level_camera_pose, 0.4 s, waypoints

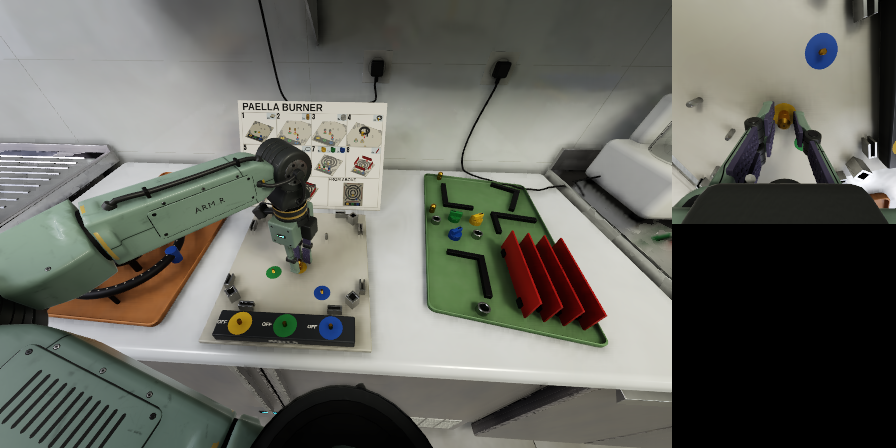R -85 448 357, 0 100 0, -38 0 -93, 24. Base. Head 3 43. Camera 489, 0 68 73, 100 0 0
R479612339500600500462500407024 B500500500 E500500

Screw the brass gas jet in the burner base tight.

R479612339500600500541500409024 E501500
